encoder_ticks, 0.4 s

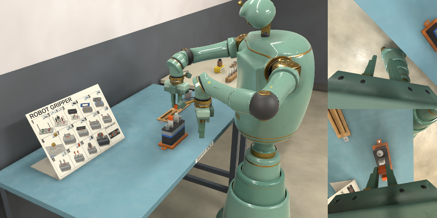R joints 81 20 -76 100 122 -127 69, 436 -53 180, 1 -2 -100, -80 60 -1, 20. L joints 94 60 -92 126 121 -106 -86, 377 244 185, 1 0 -100, -11 -99 0, 32. Torso joints 380. Base. Camera 643 1450 845, -9 -91 -41, -99 10 -2
2964,2274,1179,3191,3439,605,2838,20,3114,2727,1002,3487,3423,838,1071,32,380,0,0,2048

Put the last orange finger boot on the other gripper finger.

2952,2275,1180,3185,3430,609,2827,10,3114,2727,1002,3487,3423,838,1071,32,380,0,0,2048
